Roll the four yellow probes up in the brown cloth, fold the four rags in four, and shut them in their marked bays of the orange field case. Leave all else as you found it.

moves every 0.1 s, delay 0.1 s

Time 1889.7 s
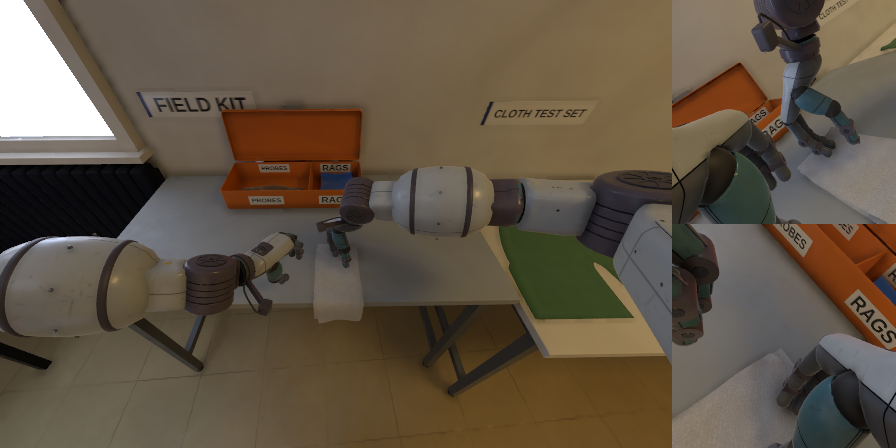C545 R503649365512595472463530588043t521525653i530588654m506590654e612562317 L468635346514594531461534414045t522475653i530409654m506409654e344555277 E500545

R500503510i500505501m500502500
R500503509i500506500
R500503507
R500503505i500507501
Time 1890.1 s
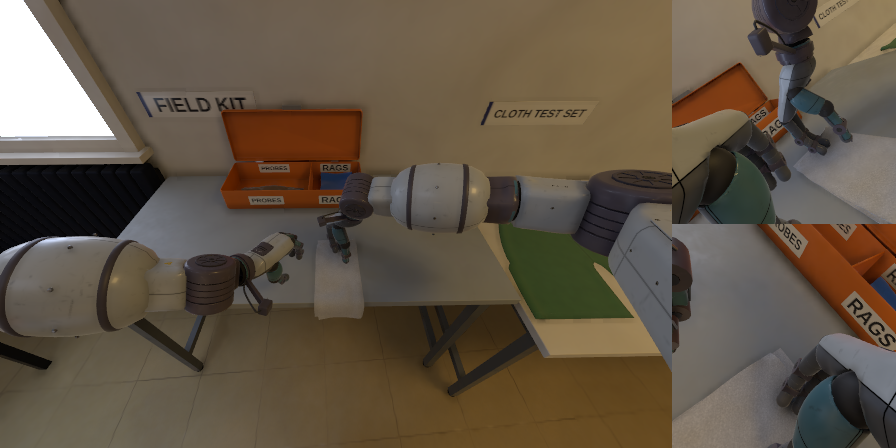C545 R503649368512595471463531588044t521525653i530589654m506590654e611562317 L468635346514594531461534414045t522475653i530409654m506409654e344555277 E500545

R500503503m500502501
hold
hold
Ri500506501
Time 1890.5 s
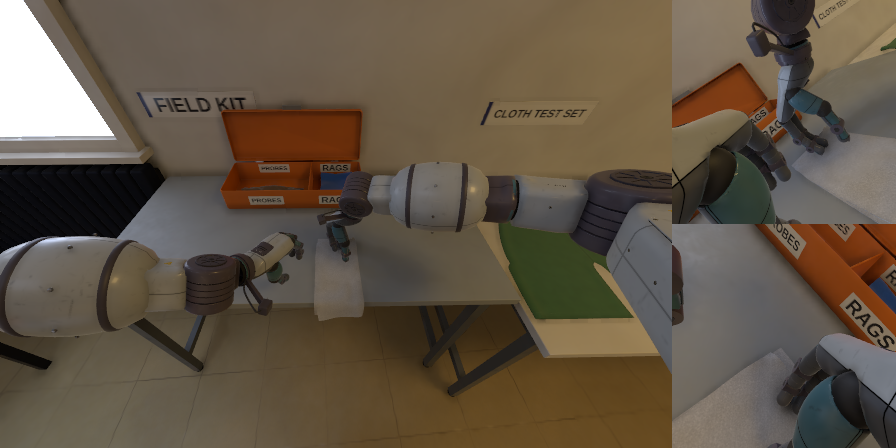C545 R502649369511595471463531588044t521525653i530590655m506591654e611562317 L468635346514594531461534414045t522475653i530409654m506409654e344555277 E500545

hold
hold
R501499501i501507500 L501500498501500500500
R502493501501500500500 L502501495502500499500
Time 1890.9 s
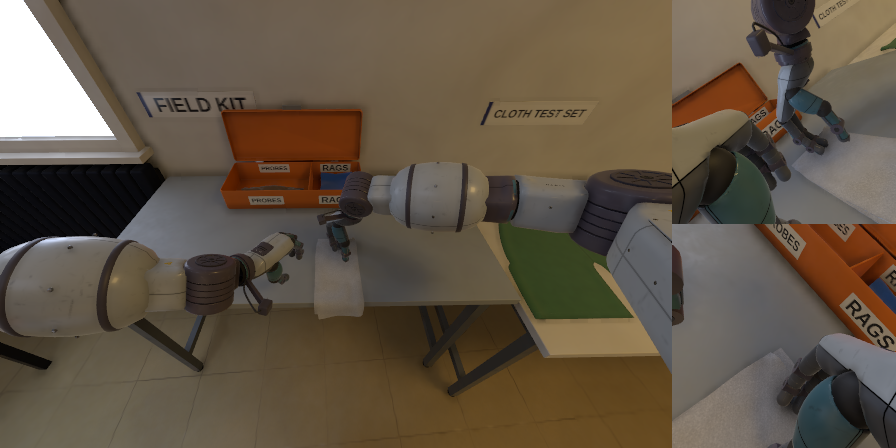C545 R502649369511595472463531588045t521525653i530590655m506591654e611562317 L468635346514594531461534414045t522475653i530409654m506409654e344555277 E500545

R503483499503500501500 L503502491504500498500
R505476495505500502500t501499500i500499500 L504502487506500497500t500501500i500499500m500499500
R509475485510500504500i499496500 L506502482508500496500e499515492
R515481474514499505500t500498500e537495476 L507502480510500496500i500499500
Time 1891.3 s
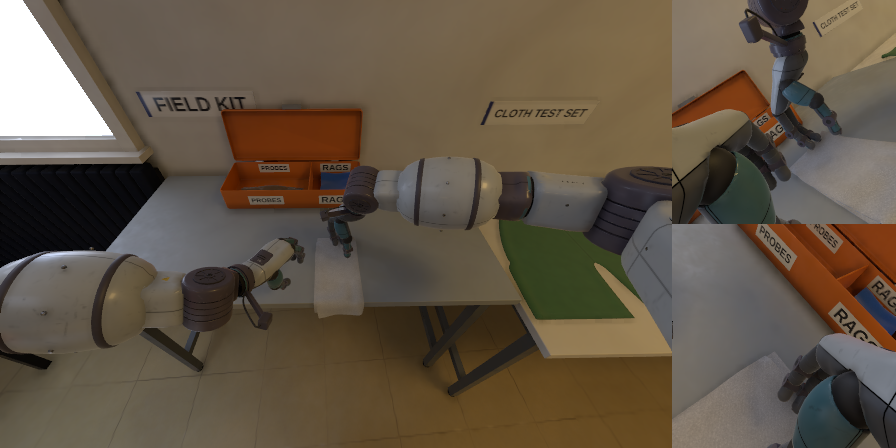C545 R504641368510597477463525589048t521525653i531596655m506592655e614560315 L470635342517591537462540417046t522475653i530409654m506409654e343559274 E500545

R517485468517498507500e543501468 L508503479510500496500
R518487467517498508500t500498500i500501500m500501500e542505464 L508503479510500496500t500501500i500499500m500499500
R515491467517498508500i500501500 L508504478509500496500
R513494468516498508500m500502500 L508504479510500495500t500502500i500499500m500498500
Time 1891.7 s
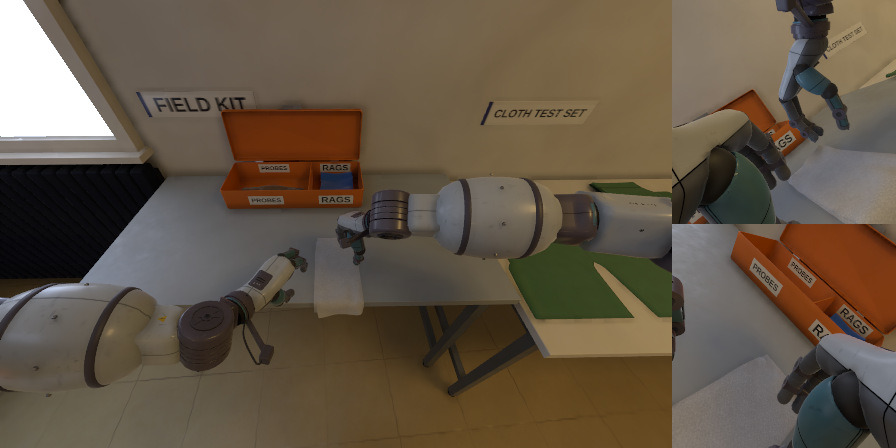C545 R510635357500600501460499592049t521523653i530593655m506593655e630560304 L473636334522585549465553423048t521476653i530408654m506408655e342566270 E500545

R509497469517498508500t500499500 L508505481510500495500i500499500
R508501470517499508500t500499500i500501500e525522464 L510506482510500495500t500502500i500498500
R506503470517499508500t500499500 L513508483509500496500m500499500
R506503471517499508500t500499500i500501500m500501500 L515511485509500496500t500502500i500498500m500499500
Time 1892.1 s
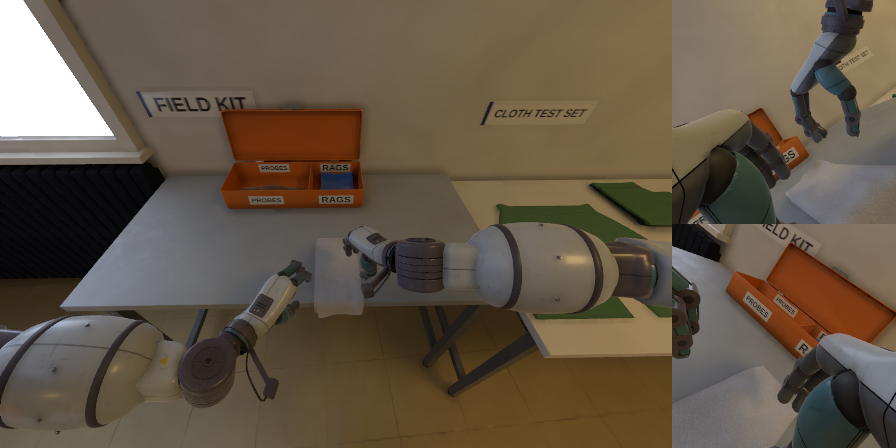C545 R514633346489596525460473587051t521522653i530594655m506594655e643567289 L477637326527576559469565431051t521478653i530406655m506406655e344575267 E500545

R506503471517500508500t500499500i500501500 L516512487509499496500t500502500i500498500m500498500e515527507
R506504471517500508500t500499500 L516513487509499496500e516527507
R504506471518499508500t500498500i500501500m500501500 L516512487510500496500t500502500i500498500m500497500e517528506
R501510470518499508500 L515514487509500496500m500499500
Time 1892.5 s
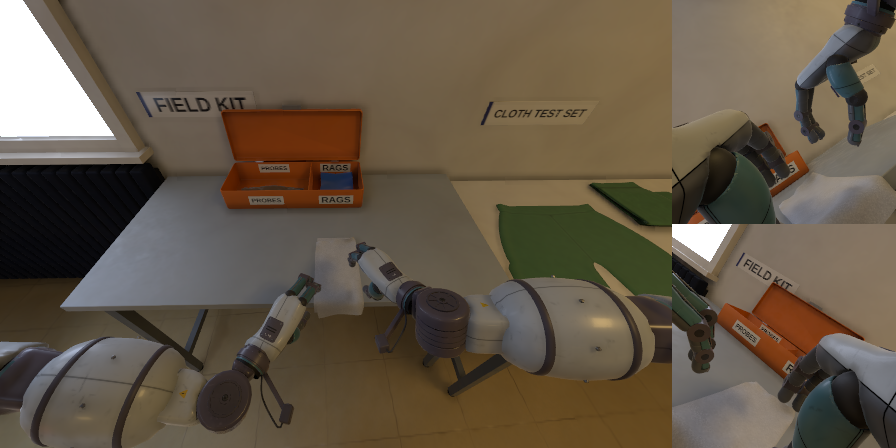C545 R516634336479586547464448578053t521521653i530595655m506595655e650578273 L483642321531566568473575440055t521480653i530404654m506404655e349586269 E500545

R496516469517499508500t500498500i500502500m500502500e501532471 L513515488509500496500t500504500i500496500m500496500
R492522468517500508500i500501500e495535477 L510517489509500496500t500502500i500499500m500499500
R489528468518500508500t500497500i500503500m500503499e489539480 L506521491509500496500t500504500i500496500m500496500
R489531469518500508500t500499500i500501500m500501499e486540482 L504522493508500496500t500501500i500499500m500499500
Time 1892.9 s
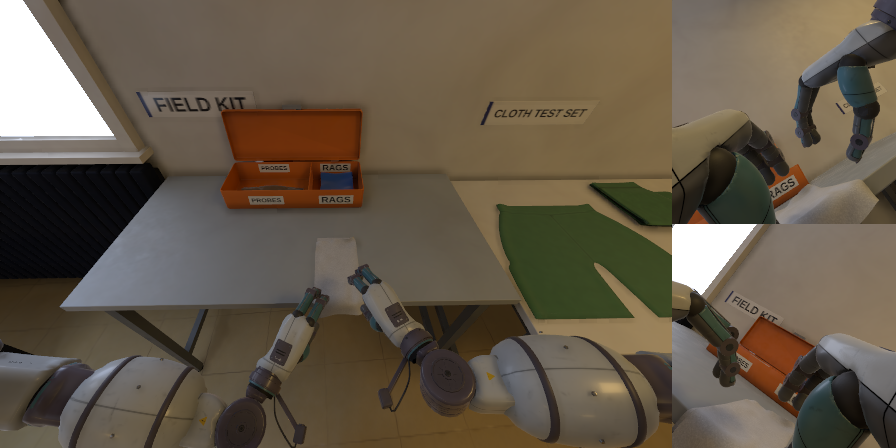C545 R514639324470569566471428562057t521519653i530597655m506597655e651589261 L488647316535555576477584450061t521483653i530401655m506401655e355596270 E500545

R491535474516499508500t500496500i500504500m500504500e484537486 L503522500507500497500t500504500i500496500m500496500
R494539482514499507500t501499500i500501500m500501500e483534491 L502521506506500497500t500501500i500499500m500499500
R496537496511500505500t501496500i500504500m500504500e483527498 L502518510505500498500t500504500i500496500m500496500
R497531507508500504500t500499500i500501500m500501500e484520504 L501514510503500499500t500501500i500499500m500499500
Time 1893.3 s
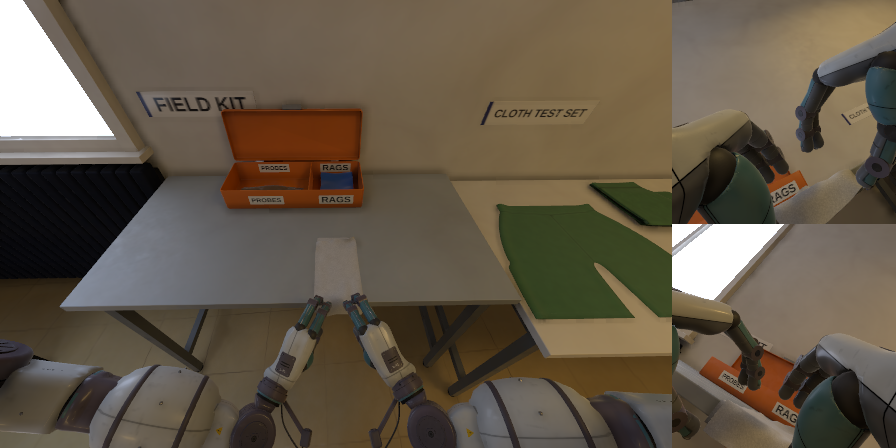C545 R510651316463549579479413544063t521516653i530600655m506600654e645604255 L490655317537545581481589459067t521486653i530398655m506398655e360604270 E500545

R497521511505500502500t500496500i500504500m500504500 L501510508502500499500t501504500i500496500m500496500
R498515509502500501500t500493500i500507500m500506500 L501508505501500499500t501507500i500494500m500494500
R499506505t500490500i500510500m500509500 Lt500510500i500491500m500491500
R501503502500500500500t500490500i500510500m500510500 Lt500508500i500492500m500492500
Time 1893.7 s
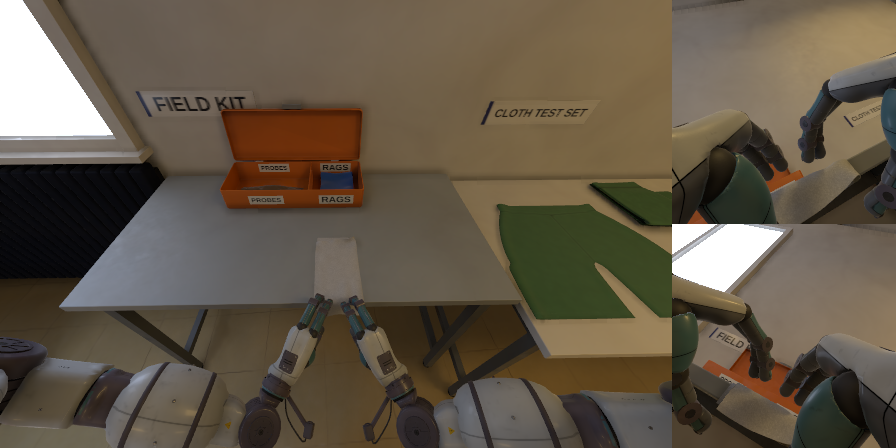C545 R509659319461543582482410539075t521510653i530606655m505606654e640610257 L490659320538542582482591461079t522492653i530392655m506392655e363606271 E500545

Rt500493500 Lt500505500
hold
Rt500499500i500500499m501500500 Lt500501500i500501500m500500499
R500500502i500499500m500499500 L500500503501500500500t500499500i500501500m500501500
R501499504501500501500t500501500 L500501505i500501500
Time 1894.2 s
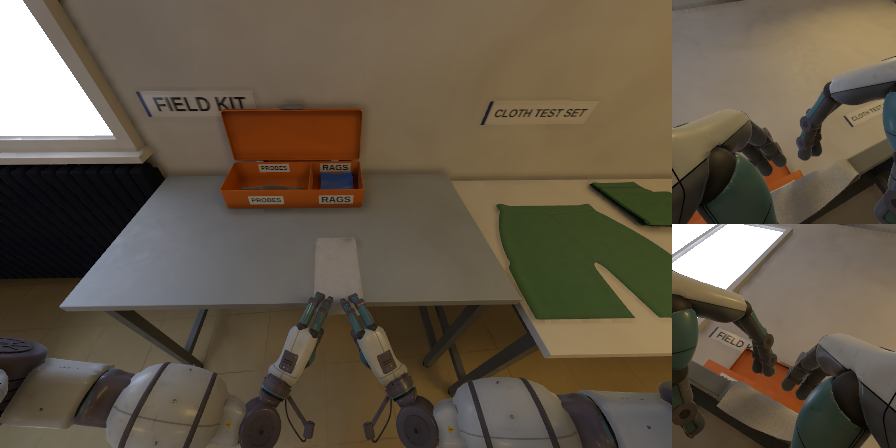C545 R509659320461543582481410539092t521502653i530614655m506614654e639610257 L490659320538543582482591461092t521498653i530386655m506386654e363606271 E500545

R502499506502500501500m500499500 L500501506502500499500
R502500507t500502500i500499500m500499500 L500501506t500498500i500501500m500501500
R501500506501500500500t500504500i500498500m500499500 L501500506501499499500m500501500
R501500506501500501500t500501500i500499500m500499500 L501500506501499500500t500498500i500502500m500502500
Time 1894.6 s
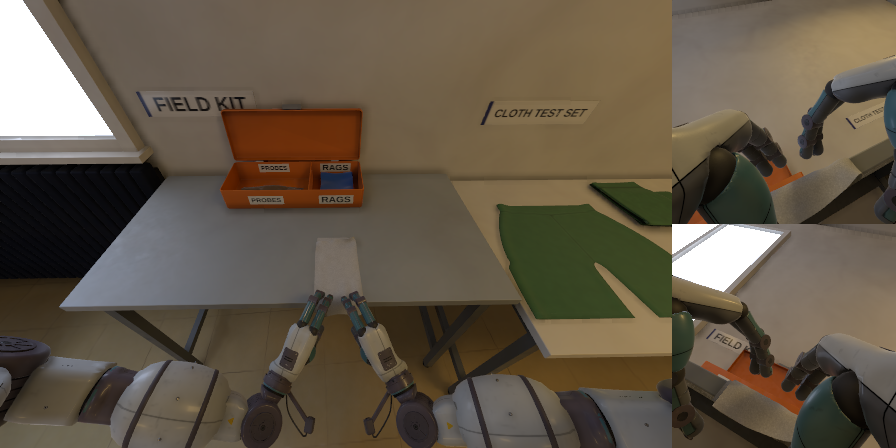C545 R510659322461541582482409537090t521503653i530613655m506613654e639610257 L490659322538540583483592463090t521497653i530387655m506387655e364607271 E500545

R501500506502500501500t500502500i500499500m500499500 L501501505502500500500
R502500506t500501500i500499500m500498500 L500501505t500498500
R501500505501500501500t500503500m500499500 L501501506501500499500t500499500i500501500m500501500e504499505
R501500506501501501500t500507500i500496500m500498500 L501500506501500499500t500498500i500502500m500502500
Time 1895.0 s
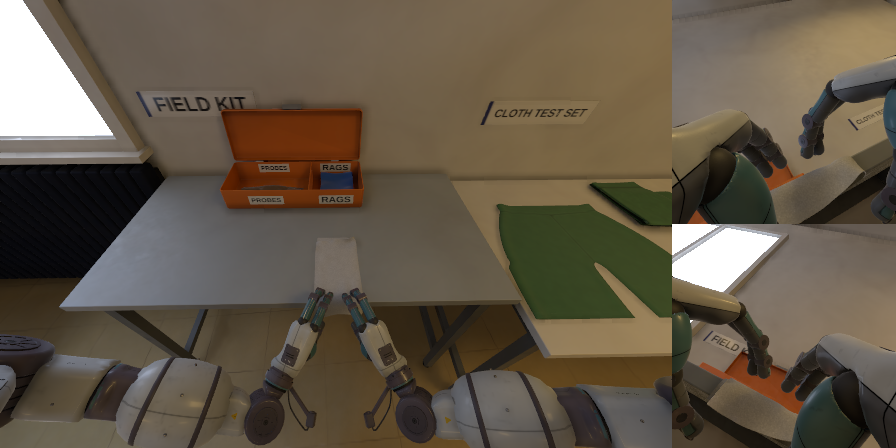C545 R511659325460539583483408535085t521505653i530611655m506611654e639610258 L490659324538538584484592465086t522495653i530389655m506389655e365607273 E500545

R501500506502501501500t500501500i500501500m500499500 L501500506502500499500
R502500506t500504500i500497500m500497500 L500501506i500502500
R502499505501500500500t500498500i500499500m500499500 L500500506m500501500
R501499506501500500500t500499500i500499500m500499500 L500500506501500499500t500498500i500502500m500502500
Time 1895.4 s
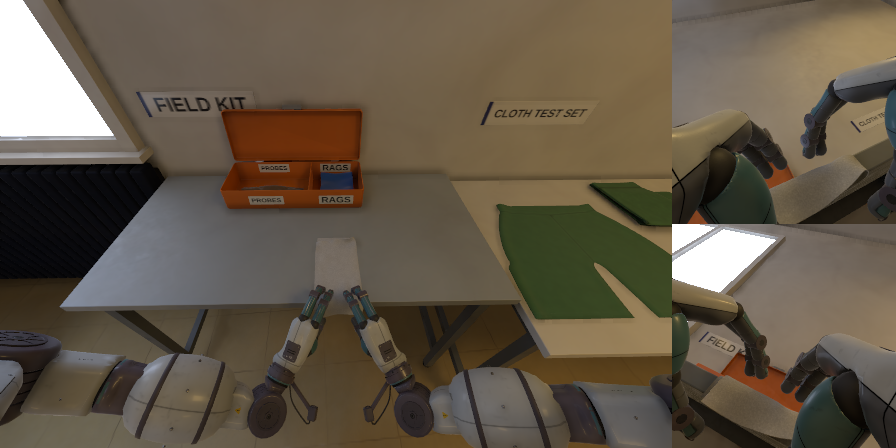C545 R511659327461537584485407533080t521509653i530610655m506610654e638611259 L491660327539536585485593467083t522494653i530391655m506390655e366608274 E500545

R501500506502500501500i500499500m500499500 L500500506502500499500t500496500i500502500m500501500
R501500506t500502500m500498500 L500500506502500499500t500491500i500505500m500502499
R501499505502500501500t500501500i500501500m500499500 L500499505502500499500t500497500i500503500m500503500
R501498505502500501500t500506500i500497500m500498500 L500499504502500499500t500497500i500502500m500501500
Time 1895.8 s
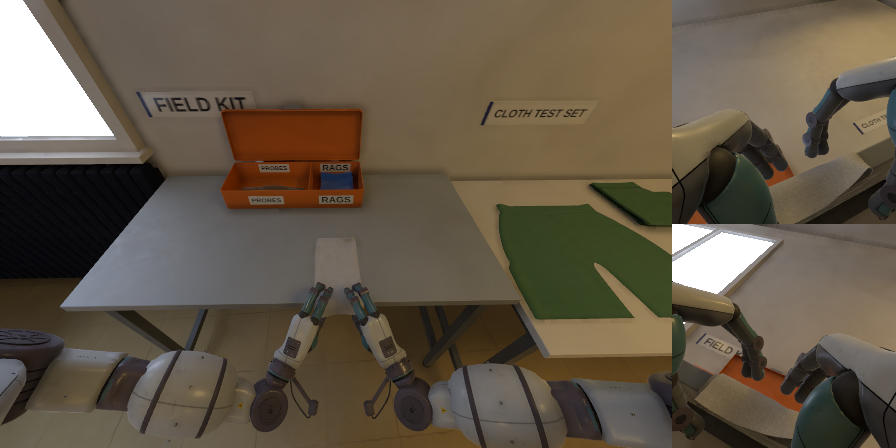C545 R512658329460535585485406531079t521509653i530608655m506608654e638611260 L491660329539534585486594469076t522489653i530394655m506392654e367608274 E500545

R501498504502500501500t500501500i500499500 L499498503t500491500i500506500m500504500
R501497502t500503500i500496500m500495500 L499497501501499500500t500498500i500503500m500503500
R501497499t500504500i500494500m500495500 L499497499t500496500i500505500m500505500
R501497496t500506500i500490500m500494500e503496502 L500497496499500500500t500497500i500505500m500506500
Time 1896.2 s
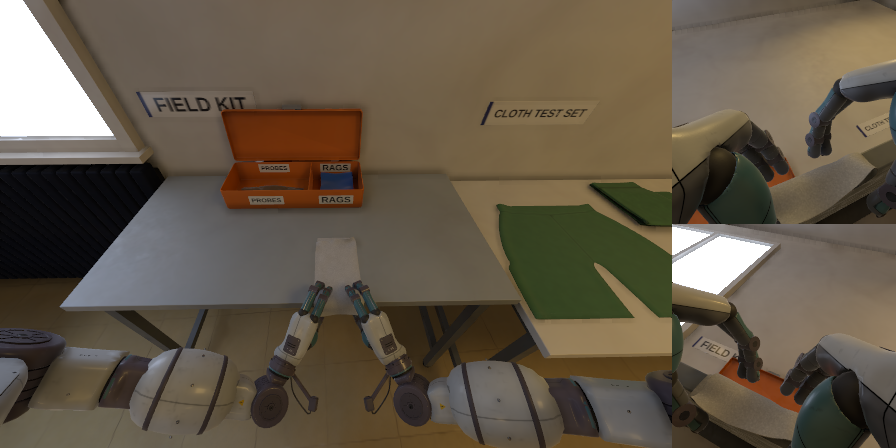C545 R512657331460532586486405529073t521512653i530606655m506606654e637611260 L490659331539532586487595471064t522482653i530399655m506396654e367608275 E500545

R501497494499500499500t500508500i500490500m500495500 L500497495i500505500
R500497495498500499500t500504500i500495500m500494500 L500497494498500501500t500497500i500505500m500505500
R500497495498500499500t500503500i500495500m500495500 L500497494498500501500t500497500i500505500m500505500
R500497494498500499500t500504500i500495500m500494500 L500497494498500501500t500497500i500505500m500506500
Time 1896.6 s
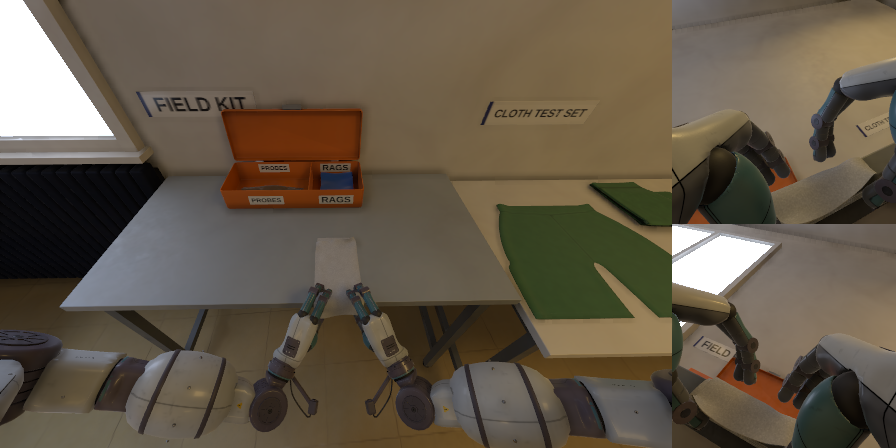C545 R512656329460534585485406530057t522520653i530595655m506598655e639609260 L490658329539534586486594469056t522480653i530405655m506402654e366608274 E500545

R500497494498500499500i500494500m500495500 L499498495498500501500t500497500i500505500
R500498495497500499500t500505500i500494500m500495500 L500498496498500501500t500497500i500505500m500505500
R500498497t500504500m500495500 L500498497498500501500t500496500i500504500m500505500e497495502
R500497498498500499500t500504500i500496500m500495500 L500497498498500501500i500504500m500505500
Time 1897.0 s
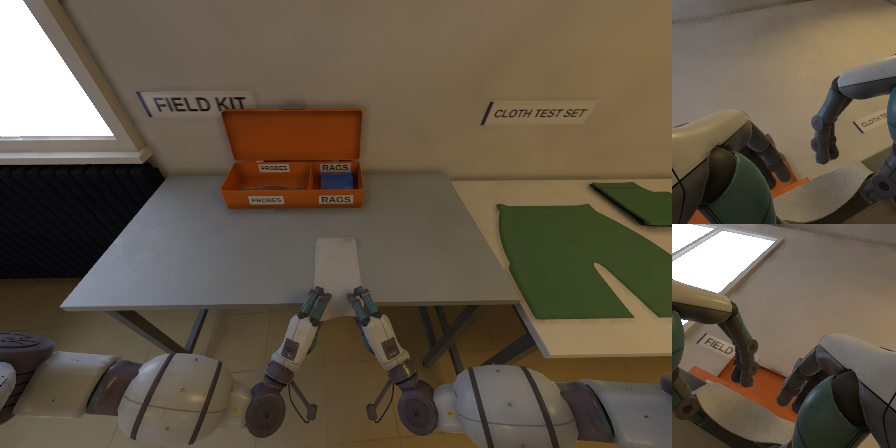C545 R512655327461537584484407534046t522524653i530589655m506591655e640608259 L490657327538537585485593466046t522476653i530411655m506409654e365607273 E500545

R501498499498500499500t500504500m500495500 L500497499497500501500t499496500i500503500m500505500
R501498499498500499500t500504500i500497500m500495500 Lt499496500i500504500m500505500
R500498499498499499500t500505500 L500498499498500501500t500496500
R499497500498499499500t500505500i500497500m500496500 L500498499498500501500t500496500i500503500m500503500
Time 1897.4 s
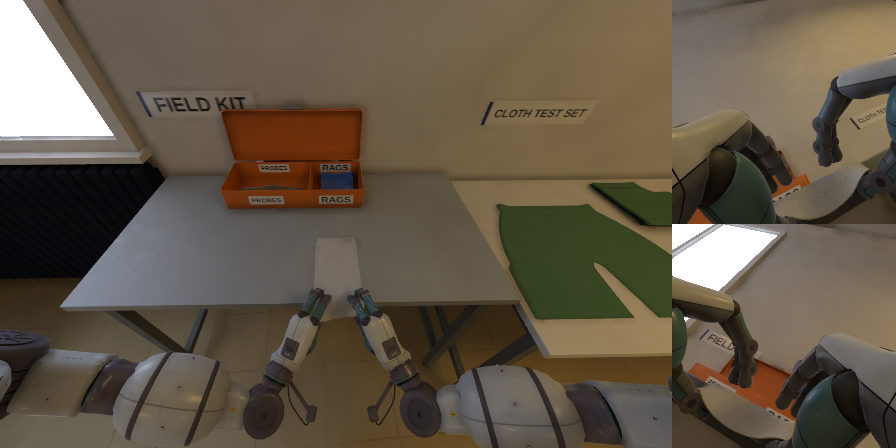C545 R513655326461540583483408536036t522528653i530584655m506585655e641607258 L490656326537540584484592463036t521472653i530416655m506415654e364605273 E500545

R500497500497500499500t500505500 L500497500498500501500t500496500
Rt500504499i500496499 L500498500498500501500t500496500i500503500m500503500
R500498499498500499500t499501500i500498500m500499500 L499498500497500501500t500495500
R500498499498500499500t499503500i500497500m500497500 L499498499497500501500t500495499i500504499
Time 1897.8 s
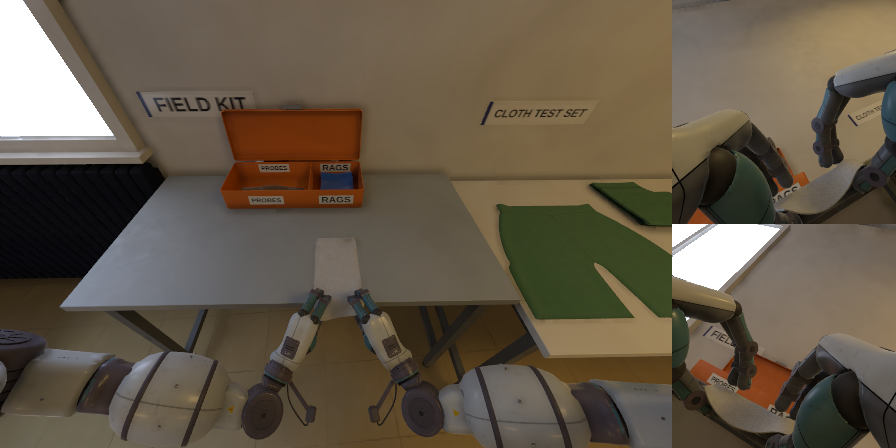C545 R512654326461543581482410539026t522534653i530581655m506581655e642606258 L490655326537543583482590461028t521467653i530419655m506419654e363604273 E500545

R500497499497500499500t500504499m500498499 L500498499498501501500t501488497i500508498m500504499
R500498500498500499500t501514496i500492497m500495498 L500498499498501501500t500499500i500501500m500502500
R500498500499500499500t502521494i500486496m500493498 L500499500499500501500t500499500i500499500
Rt502518494i500488496m500493498 Lt500492498i500504499m500503499
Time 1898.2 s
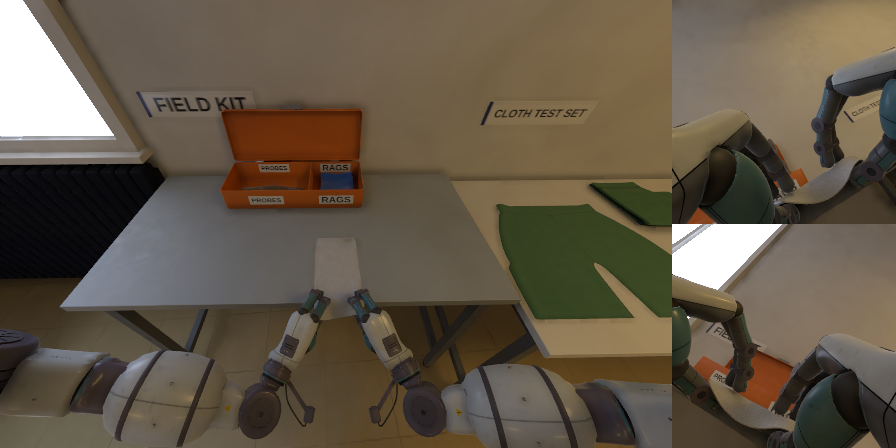C545 R512653326462546580480411542016t522540652i530576654m506578653e643605258 L490655325537546581481589458014t522458652i530425653m506423654e361603273 E500545

Rt501511497 Lt500503501i500498501m500499501
R500500500t500505499i500496499m500497500 Lt500497500i500502500m500502500
Rt500501500i500499500m500499500 Lt499506502i500496501m500499501
Rt500499500i500499500m500499500
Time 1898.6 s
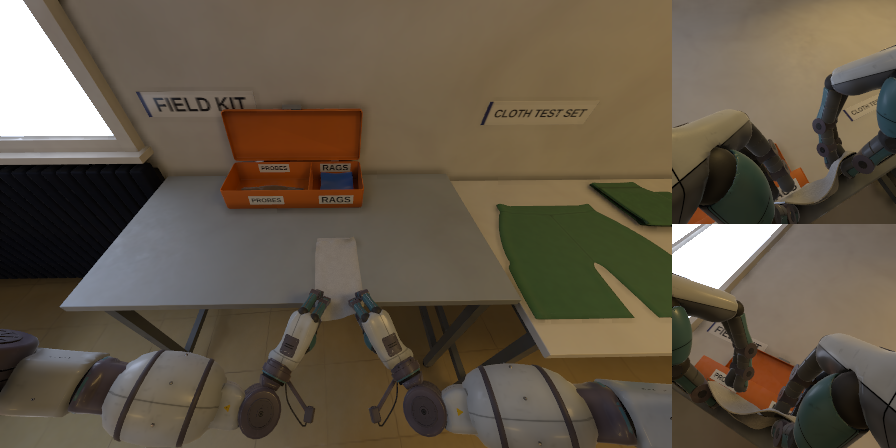C545 R513653325462547580480412542001t522550650i530570652m506573653e643604258 L490655325536547581481588457013t522458652i530425654m506424654e361603273 E500545

Rt500498501i500499500m500499500
Rt499497502i500500501m500500501
Rt499496502i500501501
hold
Rm500499500
Lt500499500m500501500
Lt500498500
Rt500499501i500501501m500501501 L500499500t501494499i500502499m500502499
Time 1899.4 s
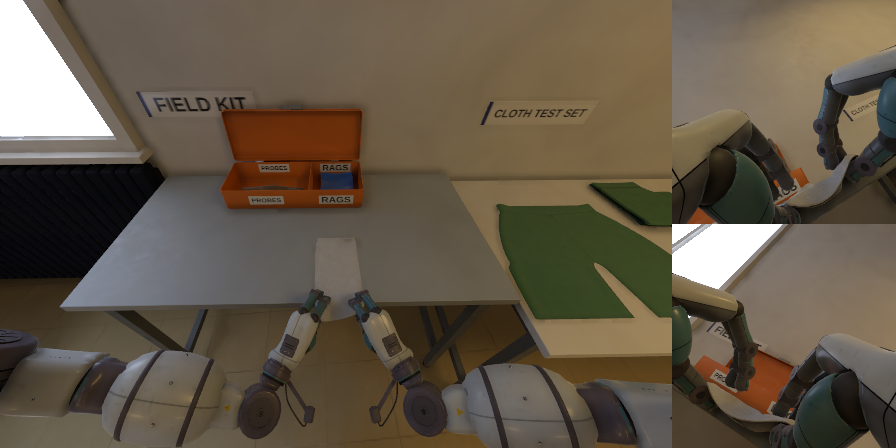C545 R513653325462547580480412542006t522545652i530571654m506572654e643604258 L490655325536547581481588458018t521461653i530422654m506423655e361603273 E500545

R500499500t500498501i500503501m500502501 Lt500498500i500501500m500502500
Rt500498501 L500499500i500501500m499500500
Rm500501500 Lt501493498i500504499m500502499
Rt500501500m500499500 Lt500499500i500500501m500501500
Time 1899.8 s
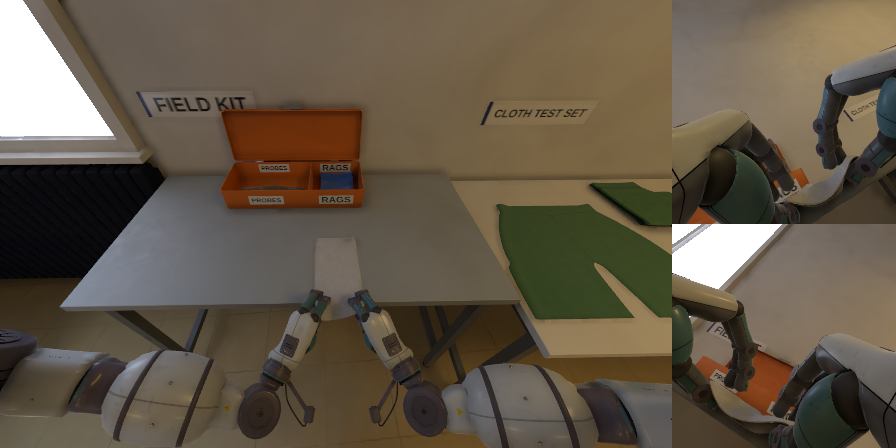C545 R513653325462547580480412542011t521543653i530574655m506574655e644604258 L490654325536547581481588458014t521459653i530423654m506425654e361602273 E500545

Rt500503500i500499500 Lt500499501i500502501m500503501
Rt501506498i500497499m500498499 L500499500t499501501i500503501m500502501
R500499500t500501500i500499500m500499500 Lt500496499i500504499m500502499
Rt500498500i500499500 Lt500499500i500502500m500501500
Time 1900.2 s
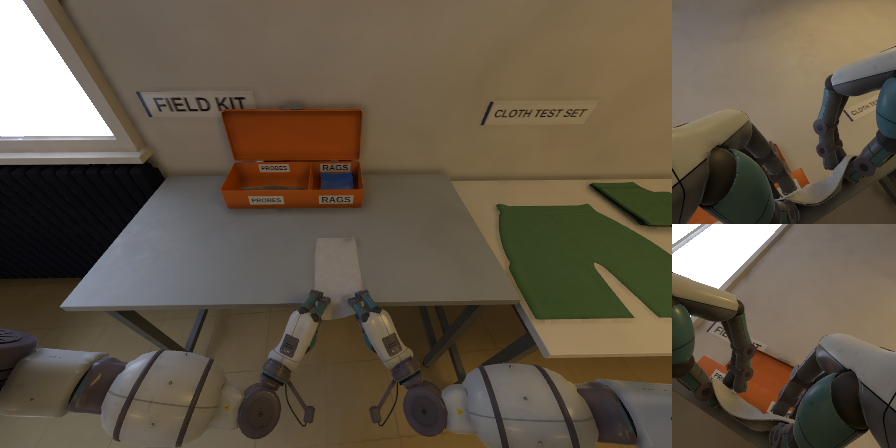C545 R513653325462547580480412542005t522547652i530572654m506572654e644604258 L490654325536547581481588458008t521456653i530427655m506428655e361602273 E500545

Rt499499501m500499501 Lt500499500i500502500m500502500
Rm500499500 Lt500494498i500505498m500502499
Rt501510497i500495498m500496498 Lt501485495i500510496m500505497
Rt502518494i500489496m500493497 Lt502484494i500511496m500506497
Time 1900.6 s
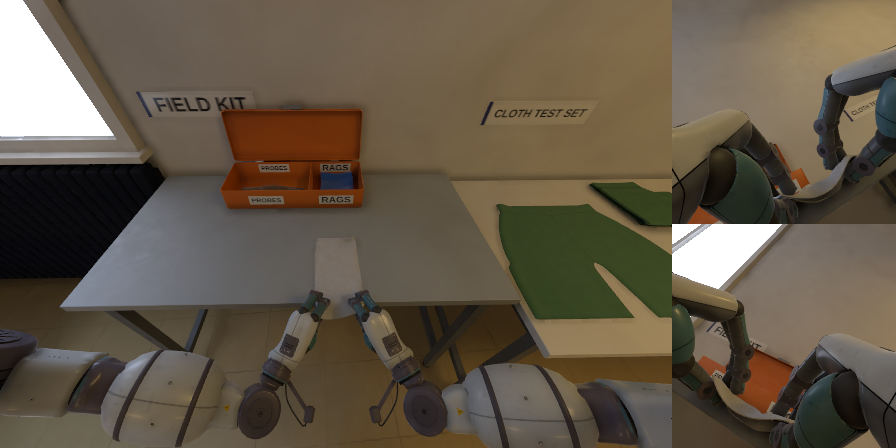C545 R513652325462547580480412542005t521546653i530572654m506571655e644604258 L490654325536547581481588458001t522452652i530431654m506430654e361602273 E500545

Rt502519493i499488496m500493497 Lt502483494i500511496
Rt502519492i499488495 L500499500t502481493i499513495m501506498
R500499500t502520492i499488495
Rm501494497
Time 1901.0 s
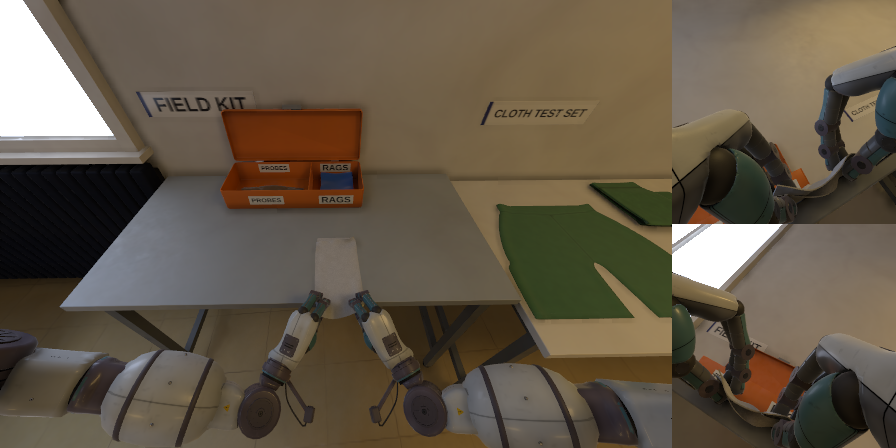C545 R513652325462547580480412542000t521549652i529569653m506569654e644604258 L490654325536547581481588458000t522451652i530431654m506431654e361602273 E500545

hold
Lm500506497
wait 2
R500499501498500500500 L500499501498500500500
R500497501497500500500 L500497501497500500500
R500495503495500500500 L500494503495500500500
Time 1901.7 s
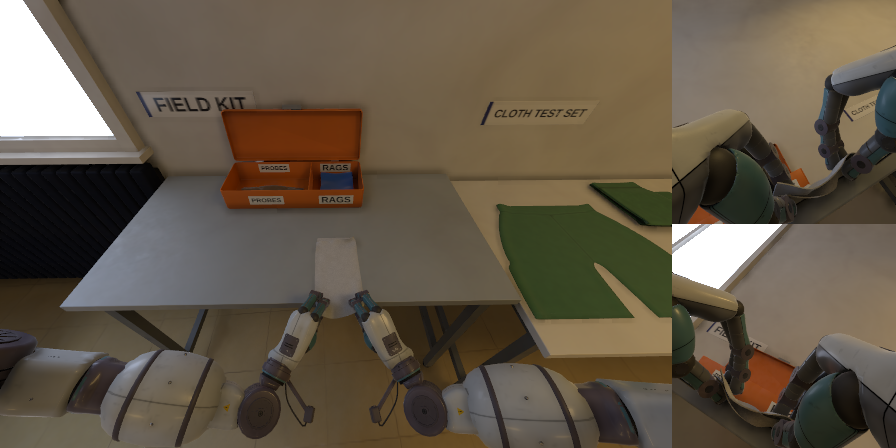C545 R512652326462548579480412543000t521549652i529569653m506569654e644604258 L490654325536547580481588457000t521451652i529431654m506431654e361602273 E500545

R500494504493500499500 L500493504492500500500
R500491506490500499500 L499491505490500501500e493485505
R500490506489500499500 L500490505489501501500
R500488507488500500500e507484507 L500488506488501500500
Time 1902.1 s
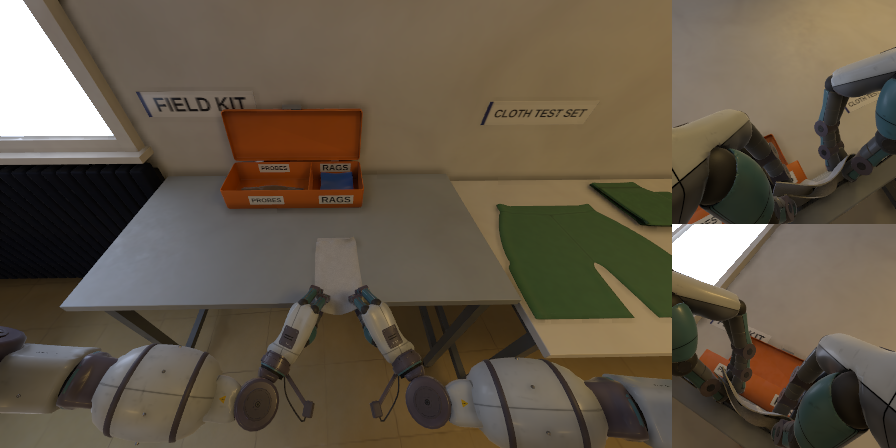C545 R512650327463555574479417552000t521549652i529569653m506569654e646601258 L490651327536555575480583448000t521451652i529431654m506431654e359598273 E500545

R500489507488500500500e506483509 L500489507488500500500
R500488509488500499500 L499488508488500500500
R500489509488500499500 L500489509488500500500
R500488510488500500500 L500489510488500500500
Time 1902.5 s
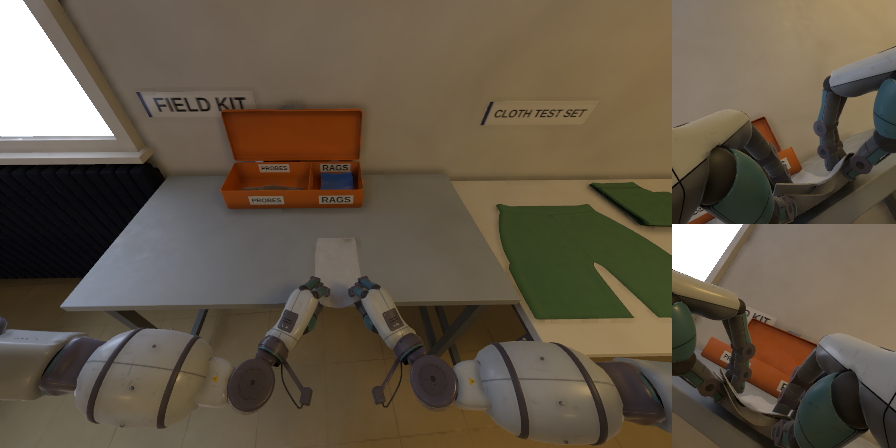C545 R512646330463567564479427565000t521549652i529569653m506569654e648595262 L490648329536567565480573435000t521451652i529431654m506431654e356592275 E500545

R500489511488500500500 L500489511488501501500
R500488512488500500500 L500488511488501500500e496478510
R500488512488500500500 L500489511488500500500
R500489511488500500500 L499490511488500500500
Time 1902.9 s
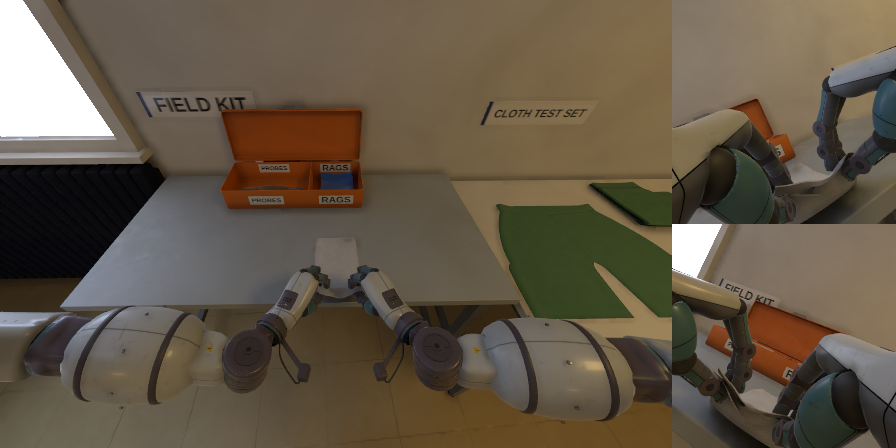C545 R512642334463577552479439576000t521549652i529569653m506569654e649589266 L490643333536577552479561424000t521451652i529431654m506431653e354584278 E500545

R500489511488500500500 L499490511488500500500
R500490512488500500500e500479516 L500490512488500500500
R500491514488500500500 L500491513488500500500
R500493515488500500500 L499493514488500500500
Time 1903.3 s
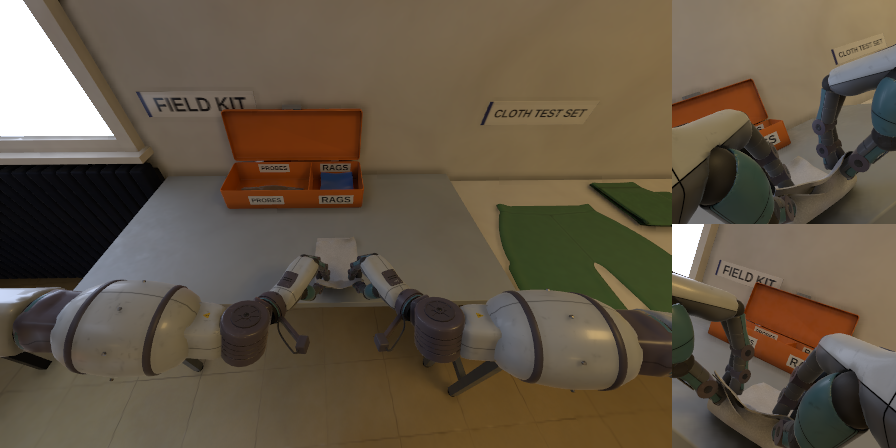C545 R512638338463585536479454586000t521549652i529569653m506569654e650579273 L490639338537585537480546414000t521451652i529431654m506431653e353574283 E500545

R500494516488500499500 L499494515487500501500e501476513
R500494516488500499500 L499495515487500501500e503475514
R500494516488500500500 L500495516488500500500e503475514
R500495516488500500500 L500496516488500500500
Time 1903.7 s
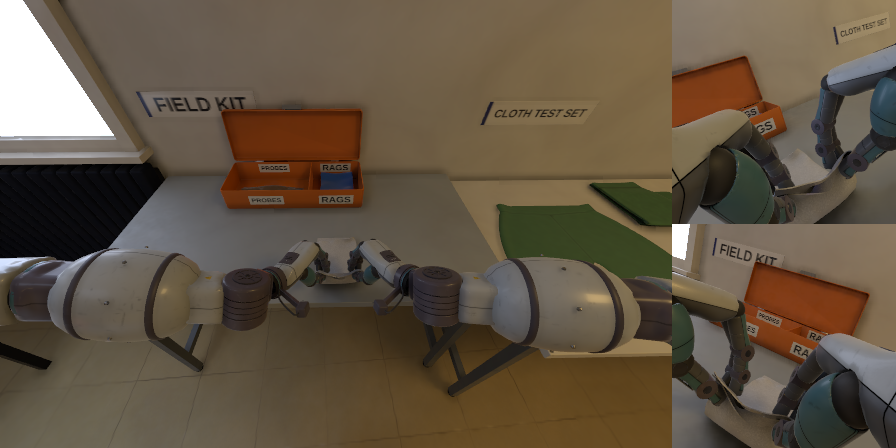C545 R512636343463590523478468592000t521549652i529569653m506569654e649574278 L490637342536590523480532408000t521451652i529431654m506431653e354567287 E500545

R500495516488500500500 L500495515488500500500
R500495517488500500500 L499495516488500500500
R501496517488500500500 L499496516488501500500
R500497516488500500500 L499497516488501500500
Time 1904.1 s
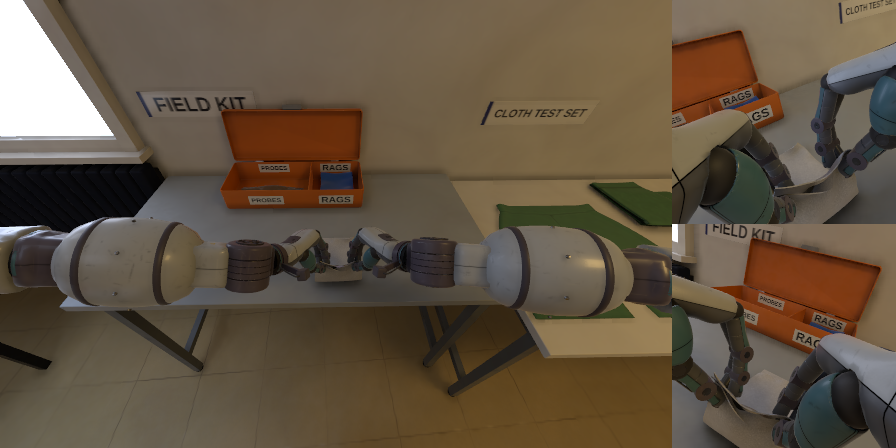C545 R512635349463593507478484596000t521549652i529569653m506569654e647566284 L490636348537593508480516403000t521451652i529431654m506431653e356559292 E500545

R500498516488500499500e491479518 L499498516488500500500
R500499517488500499500e490480518 L499500516488500501500
R500500518489500500500e490482517 L500501516488500501500
R500502517488500500500e489486516 L500502516488500500500e513478516
